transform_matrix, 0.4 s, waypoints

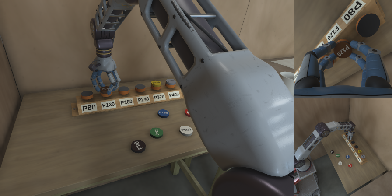R 960 79 79, 0 0 -100, 70 72 0, 34, tips 19 -25 146, 18 25 146, -18 25 146, -18 -25 145. Camera 223 207 465, 79 -35 -50, -38 -92 6
matrix: -0.718 0.696 0.001 0.960 0.696 0.718 -0.001 0.079 -0.001 0.000 -1.000 0.079; gripper: 0.034; thumb: 0.019 -0.025 0.146; index: 0.018 0.025 0.146; middle: -0.018 0.025 0.146; ring: -0.018 -0.025 0.145

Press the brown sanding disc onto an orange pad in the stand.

matrix: -0.718 0.696 0.001 0.960 0.696 0.718 0.000 0.079 -0.001 0.000 -1.000 0.080; gripper: 0.056; thumb: 0.018 -0.038 0.146; index: 0.018 0.039 0.146; middle: -0.018 0.039 0.146; ring: -0.018 -0.039 0.146
